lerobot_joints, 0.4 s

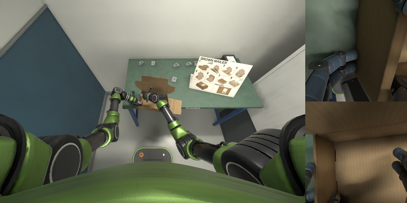R joints -25 8 81 35 -44 101, 587 40 71, 48 4 -88, -16 -98 -14, 123, tips 0 -74 143, 12 66 147, -12 66 147. L joints 6 17 59 59 -95 68, 529 127 18, -1 -37 -93, -17 -92 36, 6, tips 0 17 142, 12 -6 146, -12 -6 146. Torso joints 746. Base. Head 0 62. Camera 94 1 913, 47 0 -88, 0 -100 0
{"right_j1.pos": -25.0, "right_j2.pos": 7.7, "right_j3.pos": 81.2, "right_j4.pos": 35.0, "right_j5.pos": -44.2, "right_j6.pos": 100.6, "right_grip.pos": 97, "right_thumb_x.pos": 0.0, "right_thumb_y.pos": -73.8, "right_thumb_z.pos": 142.7, "right_index_x.pos": 11.5, "right_index_y.pos": 65.9, "right_index_z.pos": 146.7, "right_middle_x.pos": -11.5, "right_middle_y.pos": 66.2, "right_middle_z.pos": 146.5, "left_j1.pos": 6.4, "left_j2.pos": 16.5, "left_j3.pos": 59.4, "left_j4.pos": 58.7, "left_j5.pos": -95.1, "left_j6.pos": 67.6, "left_grip.pos": 5, "left_thumb_x.pos": 0.0, "left_thumb_y.pos": 16.9, "left_thumb_z.pos": 141.6, "left_index_x.pos": 11.5, "left_index_y.pos": -5.8, "left_index_z.pos": 145.8, "left_middle_x.pos": -11.5, "left_middle_y.pos": -6.2, "left_middle_z.pos": 146.4, "t1.pos": 745.9, "forward.pos": 0.0, "left.pos": 0.0, "turn_left.pos": 0.0, "pan.pos": 0.0, "tilt.pos": 62.0}

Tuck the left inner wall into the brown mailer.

{"right_j1.pos": -23.4, "right_j2.pos": 7.5, "right_j3.pos": 77.3, "right_j4.pos": 42.9, "right_j5.pos": -41.4, "right_j6.pos": 93.8, "right_grip.pos": 82, "right_thumb_x.pos": 0.0, "right_thumb_y.pos": -39.3, "right_thumb_z.pos": 150.4, "right_index_x.pos": 11.5, "right_index_y.pos": 66.3, "right_index_z.pos": 146.6, "right_middle_x.pos": -11.5, "right_middle_y.pos": 66.4, "right_middle_z.pos": 146.8, "left_j1.pos": 6.8, "left_j2.pos": 16.9, "left_j3.pos": 58.6, "left_j4.pos": 59.3, "left_j5.pos": -95.5, "left_j6.pos": 67.1, "left_grip.pos": 0, "left_thumb_x.pos": 0.0, "left_thumb_y.pos": -10.5, "left_thumb_z.pos": 124.4, "left_index_x.pos": 11.5, "left_index_y.pos": 8.8, "left_index_z.pos": 139.3, "left_middle_x.pos": -11.5, "left_middle_y.pos": 4.6, "left_middle_z.pos": 142.9, "t1.pos": 744.9, "forward.pos": 0.0, "left.pos": 0.0, "turn_left.pos": 0.0, "pan.pos": 0.0, "tilt.pos": 62.0}
